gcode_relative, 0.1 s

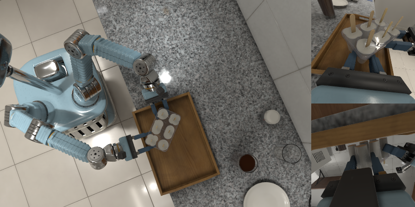R 443 429 984, 7 98 -18, -100 7 -1, 46. L 360 513 977, 87 -2 -49, -2 -100 1, 38. Camera 409 459 2004, -10 4 -99, 38 93 0

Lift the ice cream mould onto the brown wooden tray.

T1 G91 G1 X3.0 Y0.9 Z-5.3 A0.0 B-0.2 C-0.5 S35.7
T2 G91 G1 X3.4 Y1.6 Z-5.5 A0.0 B0.0 C-0.2 S28.4
